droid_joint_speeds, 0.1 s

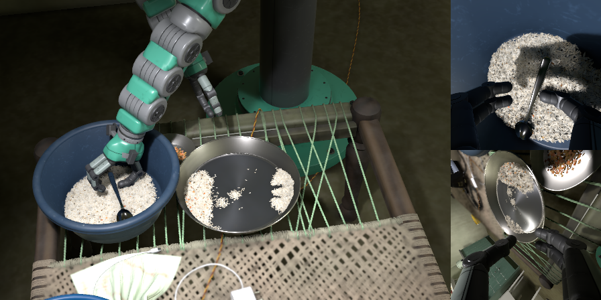R joints -11 22 29 30 113 8 -19, 582 -56 126, 41 56 -72, -63 -40 -67, 29, tips 0 -24 145, 12 22 147, -12 22 146. L joints -33 36 2 3 12 10 -23, 796 -254 25, 38 -31 -87, -62 62 -49, 38, tips 0 28 130, 12 -27 131, -12 -27 131. Camera 1691 314 1256, -64 -20 -74, -27 96 -3

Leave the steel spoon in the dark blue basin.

[0.00, 0.00, 0.00, 0.00, 0.00, 0.00, 0.00, 0.77, 0.000, 0.000, 0.000, 0.000, 0.000, 0.000, 0.000, 0.000, 0.000, 0.00, 0.00, 0.00, 0.00, 0.00, 0.00, 0.00, 0.70, 0.000, 0.000, 0.000, 0.000, 0.000, 0.000, 0.000, 0.000, 0.000]
